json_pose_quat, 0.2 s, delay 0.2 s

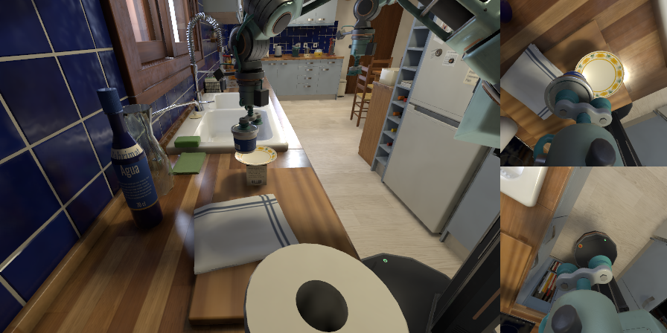R 457 39 287, 0 0 -100, 0 -100 0, 40. L 523 498 207, 1 0 -100, 0 -100 0, 0. Camera 136 896 410, 61 -62 -50, -72 -69 -2
{"right": {"position": [0.457, 0.039, 0.287], "rotation": [0.000, 1.000, 0.000, -0.001], "gripper": 0.040}, "left": {"position": [0.523, 0.498, 0.207], "rotation": [0.001, -1.000, -0.001, -0.004], "gripper": 0.000}}

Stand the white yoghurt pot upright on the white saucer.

{"left": {"position": [0.535, 0.442, 0.173], "rotation": [-0.012, -1.000, -0.001, -0.002]}}
